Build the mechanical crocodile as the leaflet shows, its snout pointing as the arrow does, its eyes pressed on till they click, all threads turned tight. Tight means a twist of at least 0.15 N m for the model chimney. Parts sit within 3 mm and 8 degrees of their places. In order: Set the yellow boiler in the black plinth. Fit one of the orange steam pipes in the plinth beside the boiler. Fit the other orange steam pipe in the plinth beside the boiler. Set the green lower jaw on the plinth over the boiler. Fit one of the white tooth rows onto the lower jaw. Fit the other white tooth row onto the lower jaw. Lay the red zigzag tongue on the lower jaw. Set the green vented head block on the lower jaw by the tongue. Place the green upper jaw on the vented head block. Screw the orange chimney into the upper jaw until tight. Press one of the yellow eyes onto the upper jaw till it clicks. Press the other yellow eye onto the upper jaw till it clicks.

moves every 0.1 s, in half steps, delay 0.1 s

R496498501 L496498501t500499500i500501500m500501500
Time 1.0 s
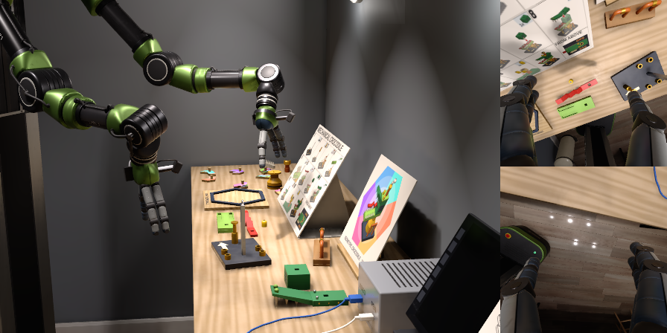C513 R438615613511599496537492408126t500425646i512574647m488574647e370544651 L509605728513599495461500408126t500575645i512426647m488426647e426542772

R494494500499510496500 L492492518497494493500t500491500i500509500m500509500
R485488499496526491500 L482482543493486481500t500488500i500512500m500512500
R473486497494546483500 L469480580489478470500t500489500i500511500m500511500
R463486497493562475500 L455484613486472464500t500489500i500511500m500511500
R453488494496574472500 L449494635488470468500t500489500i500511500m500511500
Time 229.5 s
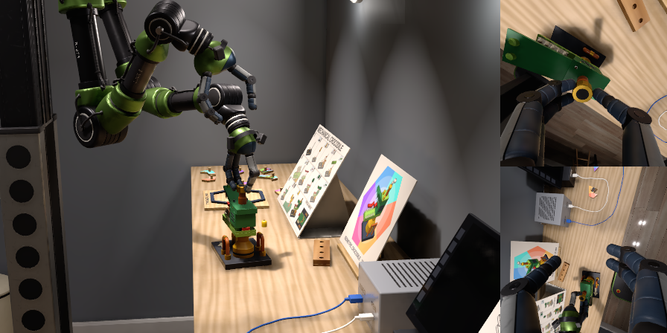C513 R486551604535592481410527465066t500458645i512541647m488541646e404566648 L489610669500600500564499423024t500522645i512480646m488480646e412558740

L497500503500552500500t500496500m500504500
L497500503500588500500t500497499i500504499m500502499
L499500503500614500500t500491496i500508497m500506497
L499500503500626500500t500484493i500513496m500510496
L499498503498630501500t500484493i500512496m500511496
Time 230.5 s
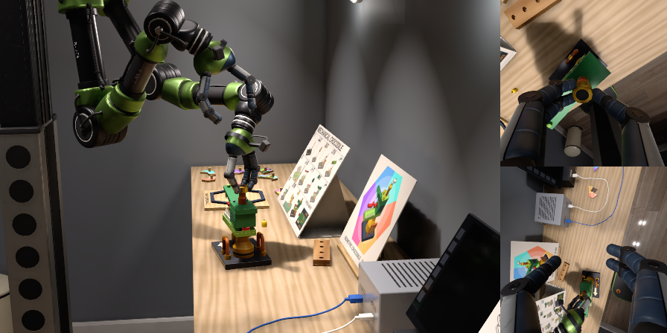C513 R486551604535591480410527465066t500458645i512541646m488541646e404566648 L488611669501600500433501426020t500519644i512482646m488483646e428548734

L500496500499590503500
hold
hold
hold
hold
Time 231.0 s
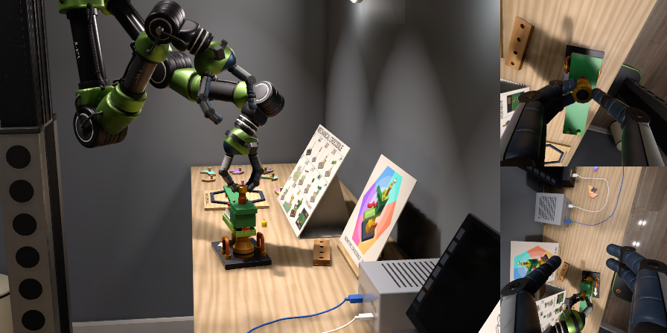C513 R486551604535592481410527465066t500458645i512541647m488541646e404566648 L488610670500600499406500466020t500519644i512482646m488483646e436539727

hold
L500496500500494500500t500492497i500506498m500506498
L498496501500482500500t500501500i500501500m500501500
L501496502500448500500t500501500i500498500m500499500
L498498501500412500500t500501500m500498500
L499498503500386500500i500498500
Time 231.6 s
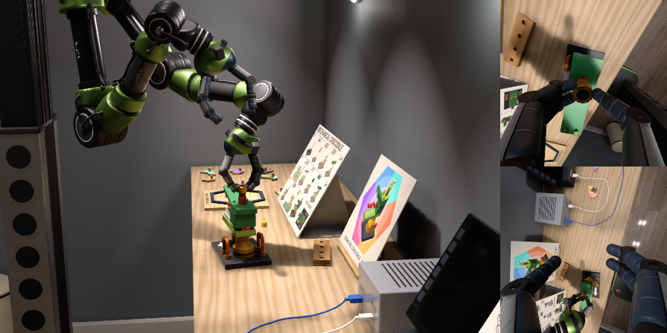C513 R486551604535592481410527465066t500458645i512541647m488541646e404566648 L488610669500600500410500457022t500521645i512481646m488482646e435541728

L497498503500374500500
L497498503498372501500
L496498501497370499500
L496498501497372499500
L496498501497372499500
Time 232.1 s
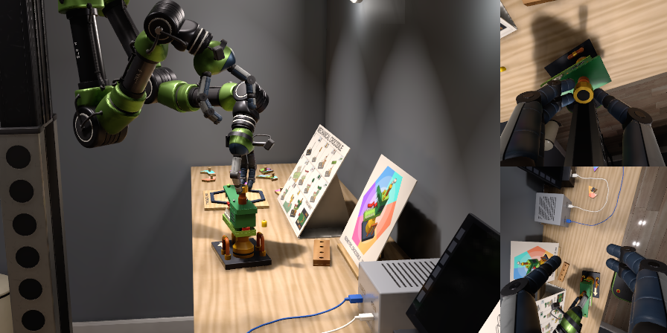C513 R486551604535592481410527465066t500458645i512541647m488541646e404566648 L488610669500600501466501406025t500522645i512480646m488480646e423552737

L498498501497372499500t500499499
L498498501497378499500
L497498499497412499500t500498499
L497498499
L498498501499482498500
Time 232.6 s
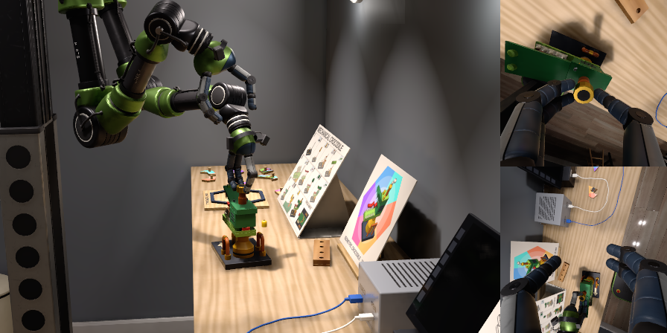C513 R486551604535592481410527465066t500458645i512541646m488541646e404566648 L488610670499600500557500418025t500522644i512480646m488480646e413558740

L498498501
hold
hold
hold
L497498503500506500500t500503502i500504501m500504501
L497498503500518500500
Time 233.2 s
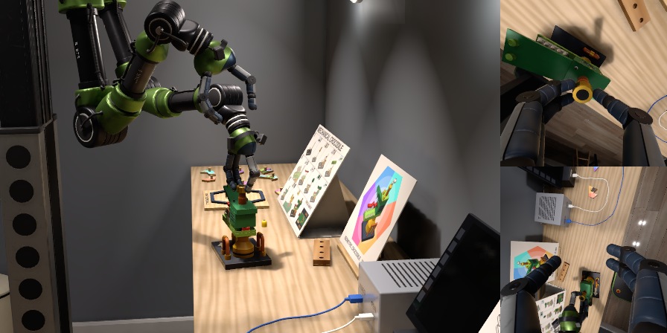C513 R486551604535592481410527465066t500458645i512541647m488541646e404566648 L489610669500600499563500423024t500521644i512479646m488480646e412558740

L497498503500552500500t500503501i500504500
L497498503500588500500t500497499i500502499m500502499
L498498501500614500500t500490497i500506497m500506497
L500498500497626499500t500484495i500511496m500510496
L498498501497628499500t500483494i500512496m500511496
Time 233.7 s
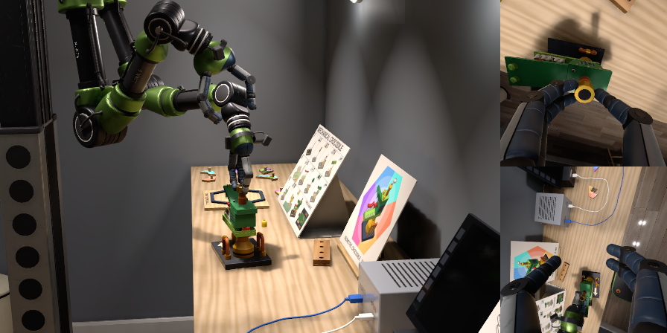C513 R486551604535592481410527465066t500458645i512541647m488541646e404566648 L488610670500600501527501404022t500523645i512483646m488484646e416557740

L498498501498630501500t500484494i500512496m500512496
L498496501498630501500i500512496
L498496501498630501500
L498496501498630501500
L496496501499624503500
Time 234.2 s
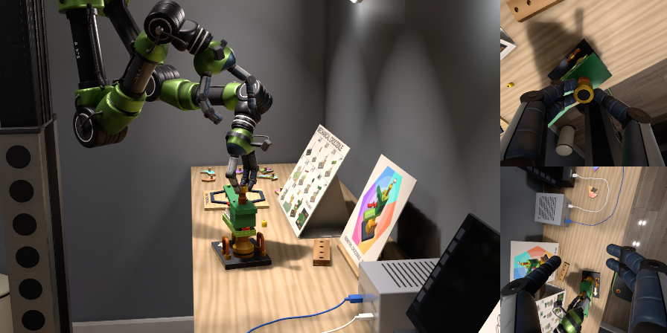C513 R486551604535592480410527465066t500458645i512541647m488541646e404566648 L488611670501600500439501420020t500521644i512484646m488484646e428548734

L496496501501588502500
L496496501501548502500
hold
hold
hold
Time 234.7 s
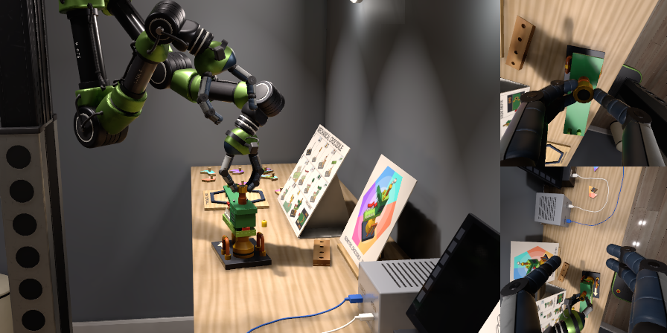C513 R486551604535592481410527465066t500458645i512541647m488541646e404566648 L488611670500600499406500465020t500521644i512484646m488484646e436540727

hold
L496496501500494500500t500492498i500507498m500506498
L496496501500482500500t500501500i500501500m500501500
L496498501500448500500t500502500i500499500m500499500
L496498501500412500500t500502500i500498500m500498500
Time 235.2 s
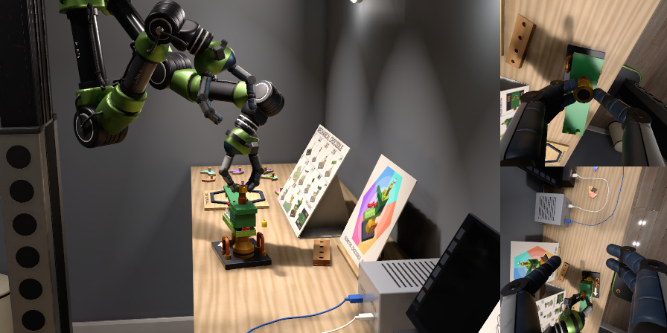C513 R486551604535592481410527465066t500458645i512541647m488541646e404566648 L488610670500600500408500461022t500522645i512483646m488483647e436540727

L496500501500386500500
L496498501498374501500
L496498501498372501500
L496498501498370501500t500498500
L496498501497370499500
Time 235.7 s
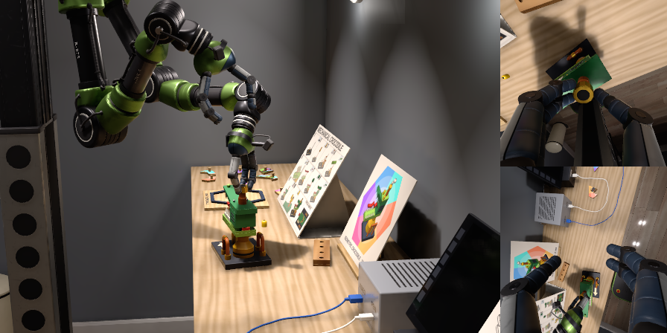C513 R486551604535592481410527465066t500458645i512541647m488541646e404566648 L488610669500600501457501410025t500523645i512481646m488481647e426550735

L498498501497370499500
L498498501497370499500
L498498501497378497500
L498498501499412496500t500498499
L498498501
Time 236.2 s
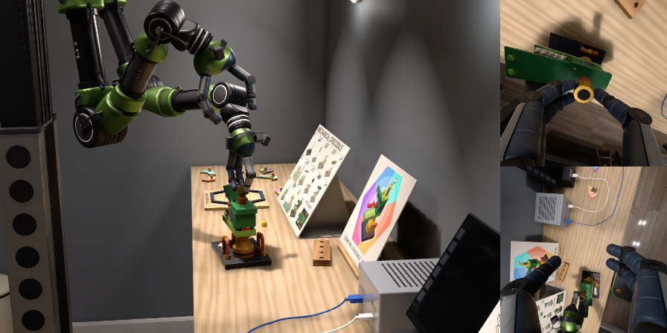C513 R486551604535592481410527465066t500458645i512541647m488541646e404566648 L488610670499600500553501415024t500522645i512481646m488481646e414557740

L498498501499482498500
L499498503t500498499
hold
hold
L497498503500506500500t500496500i500504499m500504499
L497498503500520500500t500490497i500509497m500509497
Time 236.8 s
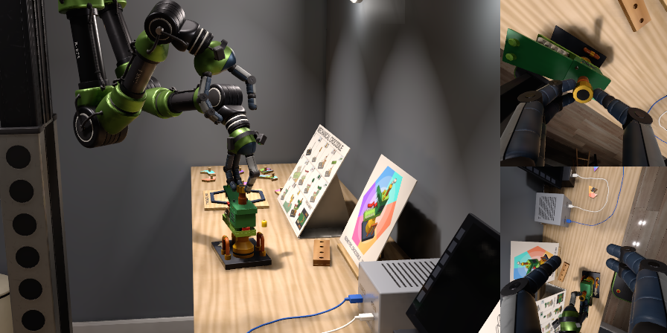C513 R486551604535592481410527465066t500458645i512541647m488541646e404566648 L489610669500600499564500423023t500521644i512481646m488481646e412558740

L497498503500554500500t500485495i500513496m500513496
L497498503500588500500
L497498503500614500500t500485494
L499498503500626500500t500484494
L498498501498630501500
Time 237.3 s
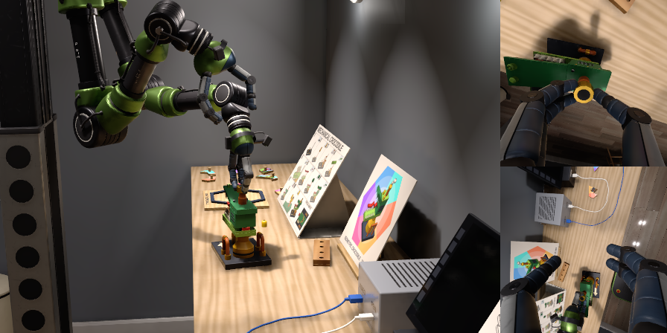C513 R486551604535592481410527465066t500458645i512541647m488541646e404566648 L488610670500600500535500406020t500521644i512483646m488484646e416557740

L498498501498630501500i500511496
L496498501498630501500
L497498503498630501500
L497498503499630503500
L497498503499624503500
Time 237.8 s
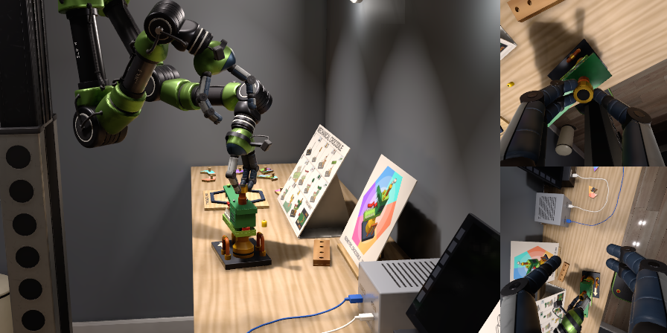C513 R486551604535592480410527465066t500458645i512541647m488541646e404566648 L488610670501600501440501420020t500520644i512483646m488484646e428548734

L496496501499590503500
L496496501499550503500
hold
hold
hold
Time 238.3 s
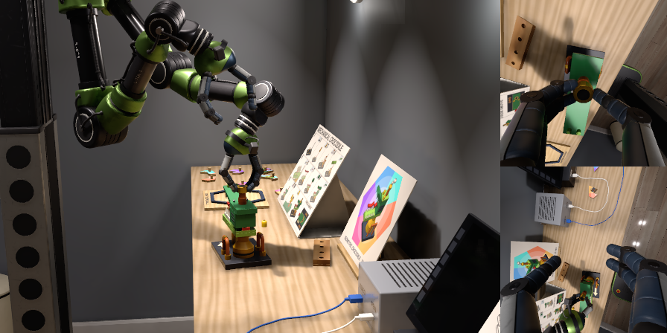C513 R486551604535592481410527465066t500458645i512541647m488541646e404566648 L488610670500600499406500466020t500520644i512483646m488484646e436540727

hold
L496498501500494500500t500492497i500506498m500506498
L496498501500482500500t500501500i500501500m500501500
L499498503500448500500t500502500i500499500m500499500
L499498503500412500500t500502500i500498500m500498500
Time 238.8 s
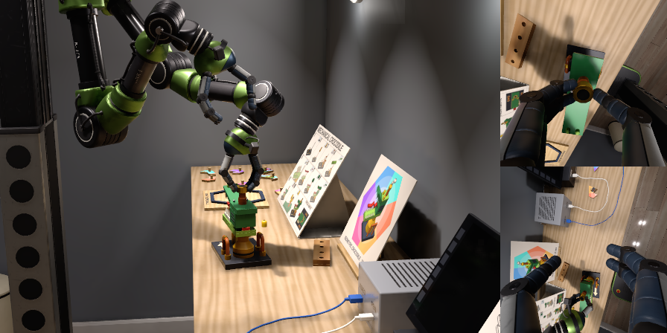C513 R486551604535592481410527465066t500458645i512541647m488541646e404566648 L488610669500600500408500461022t500521644i512482646m488482646e436540727

L497498503500386500500
L496498501498376501500
L496498501498372501500
L496498501497370499500
L496498501497370499500
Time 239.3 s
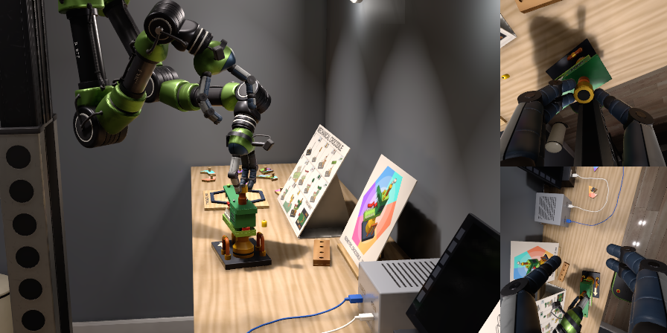C513 R486551604535592481410527465066t500458645i512541647m488541646e404566648 L489610670500600501457501410025t500523644i512481646m488481646e426550735

L496498501497372499500
L498498501497372499500
L497498499497378499500
L499496498497412497500
L497498499t500499500
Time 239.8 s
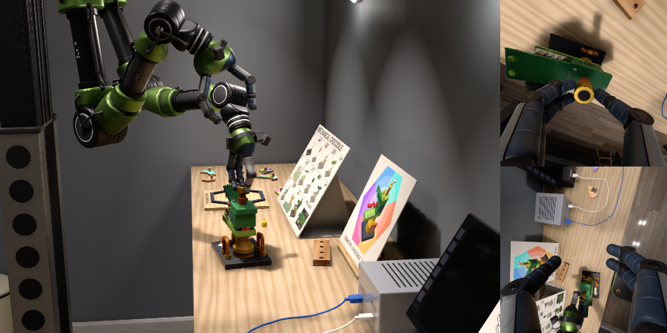C513 R486551604535592481410527465066t500458645i512541647m488541646e404566648 L488610670499600500553501415026t500523644i512481646m488481646e414557740

L498498501499482498500
Lt500498500
Lt500498500m500501500
L496498501
hold
L496498501500504500500t500503501i500504500m500499500
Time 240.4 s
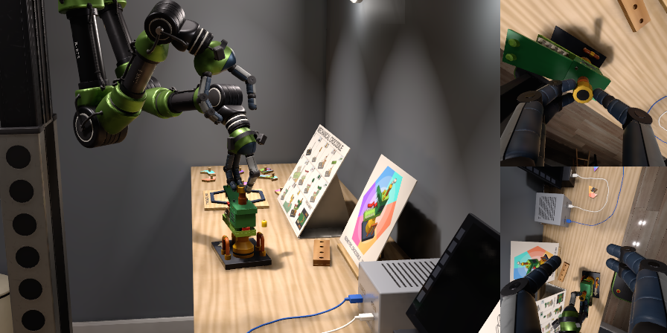C513 R486551604535592481410527465066t500458645i512541647m488541646e404566648 L489610669500600500564499423024t500522644i512480646m488480646e412558740

L496498501500510500500
L497498503500534500500i500504500
L497500503500570500500t500496499i500502499m500504499
L498500501500602500500t500490497i500505498m500508498
L500498500500620500500t500487496i500507497m500510497
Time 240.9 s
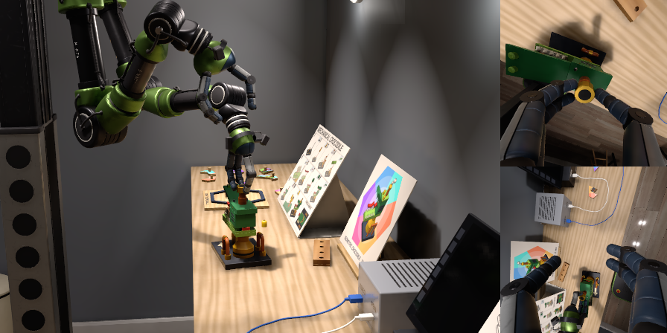C513 R486551604535592481410527465066t500458645i512541646m488541646e404566648 L488610670500600500543500410024t500523645i512483646m488481646e413558741

L498498501498628501500t500491497i500506498m500506498
L498496501498630501500t500490497i500507497m500506498
L496496501496630501500t500489497i500509497m500507498
L496496501498630501500t500487495i500510496m500509497
L496496501498630501500t500486495i500511496m500510497
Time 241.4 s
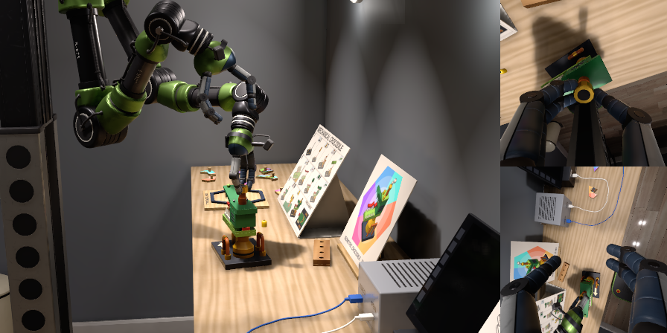C513 R486551604535592481410527465066t500458645i512541647m488541646e404566648 L488611670501600501455501411020t500521645i512483646m488484646e424552736

L496496501498630501500
L496496501499608503500t500485495i500512496m500511496
L496496501499568503500
Lt500488496i500510497m500509497
Lt500491497i500509497m500507497
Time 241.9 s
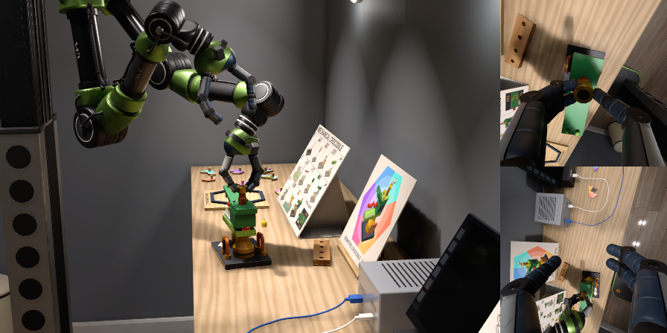C513 R486551604535592481410527465066t500458645i512541647m488541646e404566648 L488611670500600500406500465020t500520644i512483646m488484646e435540727

hold
hold
L496496501500492500500t500493498i500507498m500506498
L497496499500480500500t500498499i500502499m500502499
L498498501500446500500t500501500i500499500m500499500
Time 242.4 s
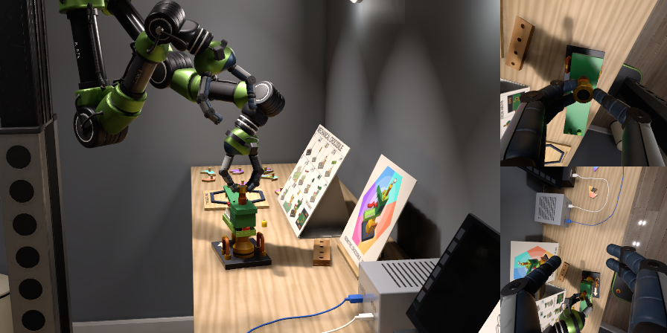C513 R486551604535592481410527465066t500458645i512541646m488541646e403566648 L488611670500600500406500465020t500521645i512483646m488483646e436539727

L498498501500412500500t500502500i500498500m500498500
L496498501500388500500
L496498501498376501500
L496498501498372501500
L496498501497370499500
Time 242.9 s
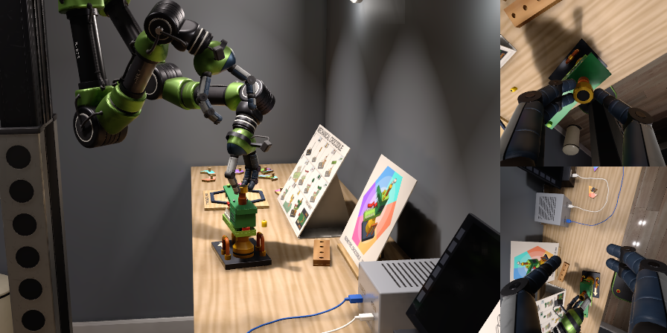C513 R486551604535592481410527465066t500458645i512541647m488541646e404566648 L489611669500600501449501414025t500523645i512481646m488481646e428548734

L496498501497370499500
L496498501497372499500
L498498501497372499500
L497498499499378498500
L499496498499412498500
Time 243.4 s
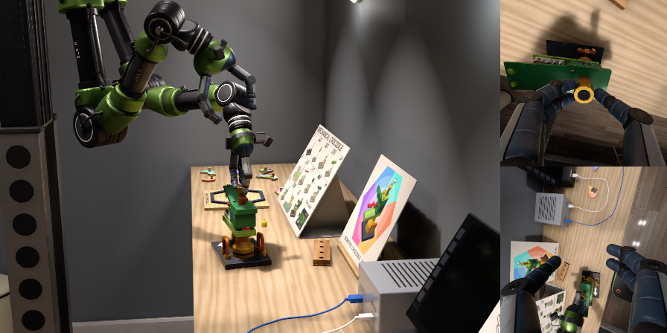C513 R486551604535592481410527465066t500458645i512541647m488541646e404566648 L488611670499600500538501408025t500523645i512481646m488481646e416557740

Lt500499500
hold
L498498501499494498500t500498500
Lm500501500
hold
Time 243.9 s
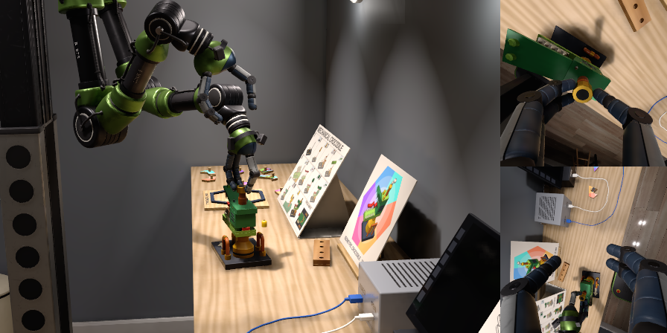C513 R486551604535592481410527465066t500458645i512541646m488541646e404566648 L489610669500600500564500423025t500522645i512480646m488480646e412558740

hold
L497498503500508500500t500497501i500499501m500498501
L497500503500520500500
L497500503500554500500t500501500i500501500m500499500
L497500503500588500500t500495498i500506498m500505499
L497500503500614500500t500488495i500511496m500510497
